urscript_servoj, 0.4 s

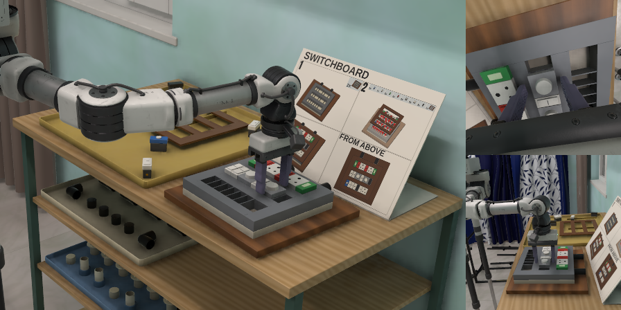R joints 91 86 -85 74 85 -94 -102, 601 -500 83, 0 1 -100, -99 11 0, 57. Torso joints 643. Base. Camera -545 -1455 818, 67 62 -41, 70 -71 5
servoj([1.5871, 1.5071, -1.4770, 1.2854, 1.4913, -1.6452, -1.7718])
rq_move(122)
set_torso([0.643])
set_base([0.000, 0.000, 0.0000])

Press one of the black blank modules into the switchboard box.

servoj([1.6082, 1.5578, -1.4675, 1.3878, 1.5469, -1.6710, -1.6818])
set_torso([0.640])
set_base([0.000, 0.000, -0.0001])
